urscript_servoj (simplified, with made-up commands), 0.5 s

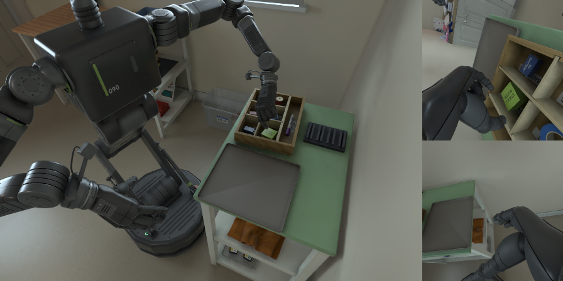R joints 33 64 -26 125 -99 65 -114, 396 -181 1030, -18 69 -70, 97 -1 -26, 96, tips 15 -12 123, 21 106 124, 4 106 125, -13 107 122, -28 104 102. L joints 85 87 -111 106 127 -30 -107, 404 376 886, 50 5 -86, -10 99 0, 36, tips 15 -12 124, 15 -81 125, 7 -44 72, -10 -40 62, -21 -39 57. Torso joints 327. Base. Camera 739 -277 1565, -48 46 -74, 73 68 -5
right: servoj([0.5818, 1.1241, -0.4563, 2.1798, -1.7288, 1.1361, -1.9908])
right: rq_move(0)
right: set_thumb([0.015, -0.012, 0.123])
right: set_index([0.021, 0.106, 0.124])
right: set_middle([0.004, 0.106, 0.125])
right: set_ring([-0.013, 0.107, 0.122])
right: set_little([-0.028, 0.104, 0.102])
left: servoj([1.4853, 1.5252, -1.9409, 1.8563, 2.2212, -0.5165, -1.8694])
left: rq_move(160)
left: set_thumb([0.015, -0.012, 0.124])
left: set_index([0.015, -0.081, 0.125])
left: set_middle([0.007, -0.044, 0.072])
left: set_ring([-0.010, -0.040, 0.062])
left: set_little([-0.021, -0.039, 0.057])
set_torso([0.327])
set_base([0.000, 0.000, 0.0000])

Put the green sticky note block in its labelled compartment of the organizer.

right: servoj([0.5814, 1.1249, -0.4592, 2.1793, -1.7300, 1.1333, -1.9911])
left: servoj([1.6273, 1.7521, -1.8501, 1.8284, 2.2502, -0.8597, -1.9266])
left: rq_move(162)
left: set_thumb([0.015, -0.013, 0.124])
left: set_middle([0.007, -0.044, 0.074])
left: set_ring([-0.010, -0.041, 0.066])
left: set_little([-0.021, -0.039, 0.059])
set_base([0.000, 0.000, -0.0001])
